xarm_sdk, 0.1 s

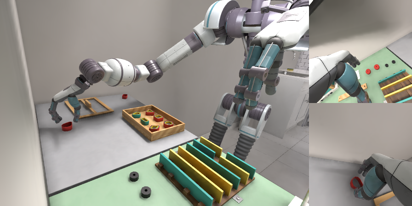R 838 -386 54, 0 -1 -100, 83 -55 1, 54, tips 21 21 153, 34 95 154, 9 95 155. L 598 279 332, 0 0 -100, -100 0 0, 119, tips 22 14 152, 30 -130 154, 6 -130 154. Base. Camera 991 404 416, -61 -72 -34, -78 63 7
right.set_servo_cartesian([837.9, -385.8, 54.5, 179.7, 0.2, 56.5])
right.set_gripper_position(384)
right.move_thumb(21.1, 21.0, 153.4)
right.move_index(34.0, 95.1, 154.4)
right.move_middle(9.4, 95.2, 154.5)
left.set_servo_cartesian([597.8, 279.3, 332.3, 180.0, 0.0, -90.0])
left.set_gripper_position(850)
left.move_thumb(21.5, 13.6, 151.9)
left.move_index(29.9, -129.6, 153.6)
left.move_middle(5.8, -130.1, 154.5)
base.move(0.0, 0.0, 0.0)

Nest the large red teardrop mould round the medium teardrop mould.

right.set_servo_cartesian([838.6, -385.1, 47.5, 179.7, 0.1, 56.5])
right.move_thumb(20.9, 20.8, 153.3)
right.move_index(33.9, 94.7, 154.4)
left.set_servo_cartesian([597.8, 279.5, 332.6, 180.0, 0.0, -90.0])
